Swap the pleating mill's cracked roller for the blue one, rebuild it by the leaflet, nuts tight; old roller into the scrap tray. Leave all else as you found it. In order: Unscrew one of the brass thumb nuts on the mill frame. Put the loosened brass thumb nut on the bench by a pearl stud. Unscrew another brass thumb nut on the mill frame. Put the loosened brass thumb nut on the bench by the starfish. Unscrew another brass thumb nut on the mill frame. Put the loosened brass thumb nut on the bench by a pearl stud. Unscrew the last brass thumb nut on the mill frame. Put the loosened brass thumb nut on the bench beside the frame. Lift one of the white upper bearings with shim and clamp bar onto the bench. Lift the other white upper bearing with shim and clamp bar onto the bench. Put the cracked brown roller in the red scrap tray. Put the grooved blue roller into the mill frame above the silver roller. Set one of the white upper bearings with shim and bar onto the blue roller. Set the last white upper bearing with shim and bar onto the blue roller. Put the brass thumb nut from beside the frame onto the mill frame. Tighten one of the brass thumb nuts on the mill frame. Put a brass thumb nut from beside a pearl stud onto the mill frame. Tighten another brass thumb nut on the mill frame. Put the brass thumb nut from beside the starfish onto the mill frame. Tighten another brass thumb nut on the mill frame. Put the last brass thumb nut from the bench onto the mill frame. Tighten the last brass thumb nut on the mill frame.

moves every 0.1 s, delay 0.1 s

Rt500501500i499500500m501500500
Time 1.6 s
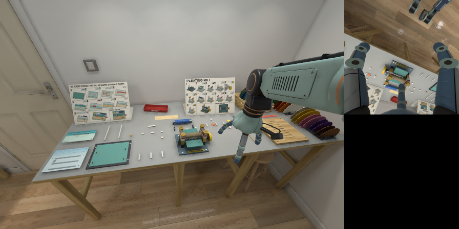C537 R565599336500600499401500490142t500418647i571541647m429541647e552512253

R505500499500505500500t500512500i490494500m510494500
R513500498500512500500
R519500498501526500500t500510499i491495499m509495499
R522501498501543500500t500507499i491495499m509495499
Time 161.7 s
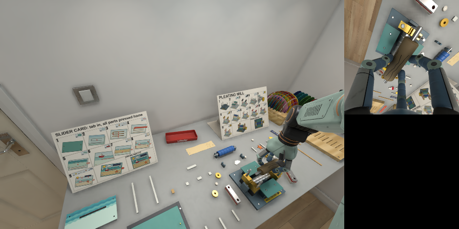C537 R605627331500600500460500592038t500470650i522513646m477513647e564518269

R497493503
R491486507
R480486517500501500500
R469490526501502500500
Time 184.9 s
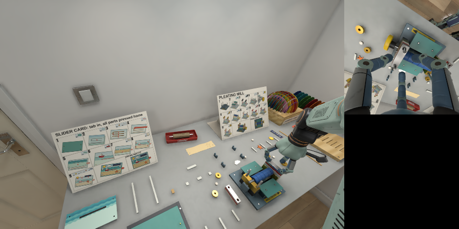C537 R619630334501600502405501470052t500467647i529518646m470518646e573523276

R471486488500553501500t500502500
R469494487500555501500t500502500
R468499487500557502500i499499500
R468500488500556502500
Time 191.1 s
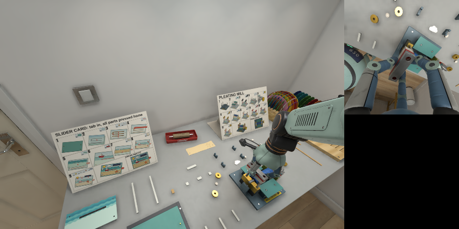C537 R589626321499600500592500539028t500482649i520514648m480513647e557514258

R503508501
hold
hold
hold
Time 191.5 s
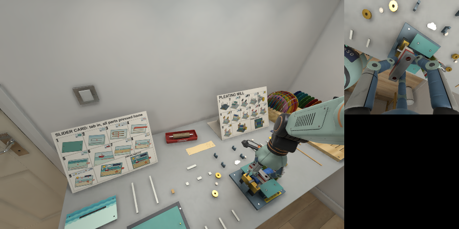C537 R590629322500600500592500539028t500482649i520514648m480513647e557514260

R500501501502499498500
R500501501504498496500
R499502500
R499503499502500499500
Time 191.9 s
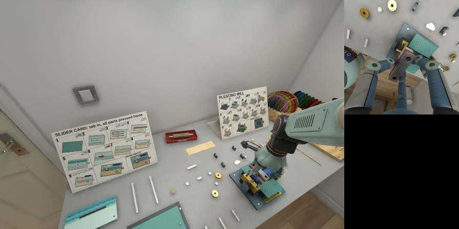C537 R590629322503600503591496541028t500482649i520514648m480513647e557514259

R500504500
R500504500
R500503500
hold
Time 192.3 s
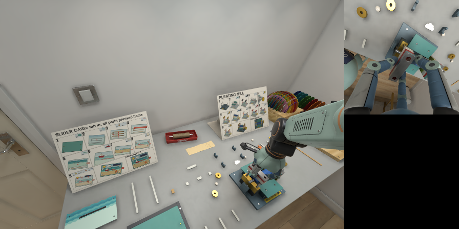C537 R590631322504600505591494541028t500482649i520514648m480513647e557514259

R500500500
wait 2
R500502500
R499504500
R499506500
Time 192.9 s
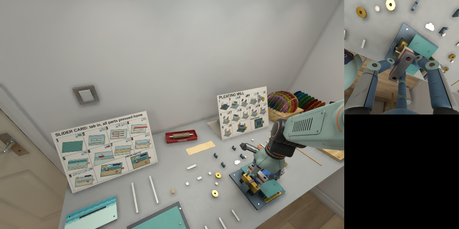C537 R590631322504600505591494541028t500482649i520514648m480513647e557514259

R500507499
R500507500
R500506500
R500504500
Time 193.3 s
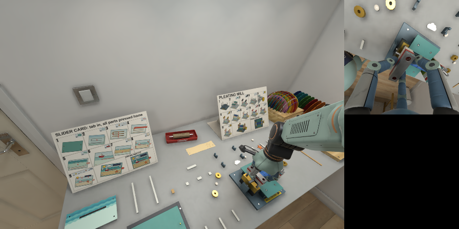C537 R590634322504600505591494540028t500482649i520514648m480513647e558515261

hold
hold
hold
R500512500
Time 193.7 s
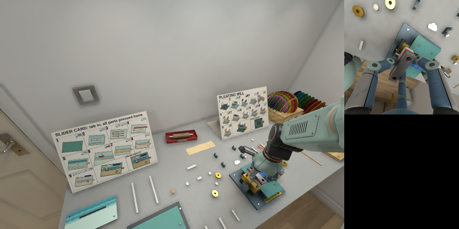C537 R590636322504600505591494541028t500482649i520514648m480513647e558515262

R500523500
R500520500
R500509500
hold
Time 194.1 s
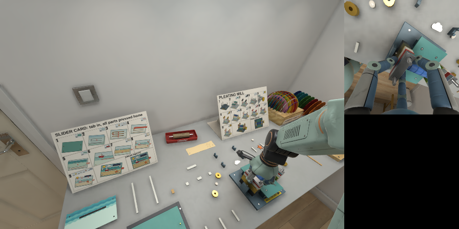C537 R590643322504600505591495540028t500482649i520514648m480513647e560517267

hold
Rt500507497i498494498
hold
R500501500t500506498i498495499m502495499
Rt500502500i499498500m501498500
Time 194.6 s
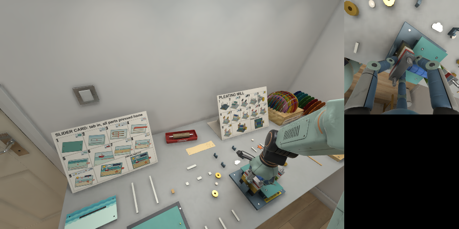C537 R590643322504600505591494540028t500482649i520513647m480513647e560517267

R499499500t500499500i501501500m499501500
R499493500t500497500i503501500m497502500
R500486500t500496499i505502500m495502500
R500476500498500502500t500484498i512505499m487505499
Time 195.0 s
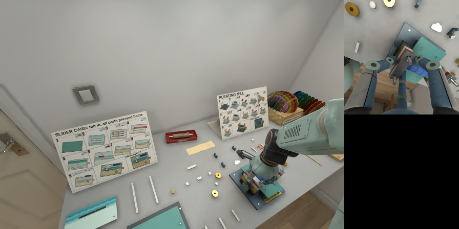C537 R590641322504600505591494541033t500479649i521515648m478515647e560517266

R497470501496500503500t500488498i510503499m491504499
R488468506497501503500t500493498i504500499m497501499
R478473511498502502500t500500499i498498499m503498500
R467482517499503501500
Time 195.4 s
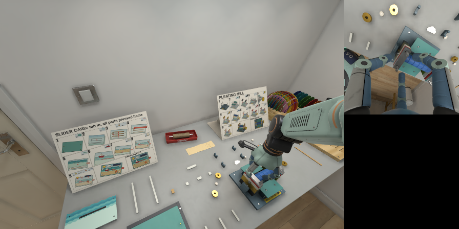C537 R586628324500600501592499540052t500467647i530518647m470518646e557514260

R459492521499503501500t500501500
R457500522500503501500m501499500
R458506521500503501500t500501500i499499500
R465517517500503501500
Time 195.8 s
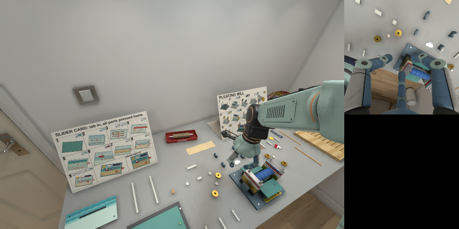C537 R569626333500600500593500536047t500468647i528516646m473516647e554514261

R475529512
R486540507501501501500
R494547503
R499547501
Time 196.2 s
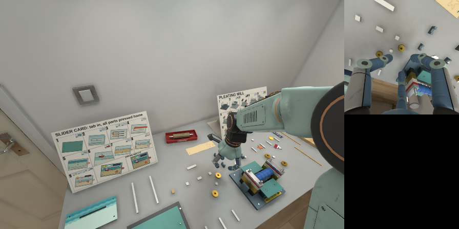C537 R560642337500600500594500533046t500469647i527515646m473516647e554520274

R500543500
R500531500
R500521500
R500510500
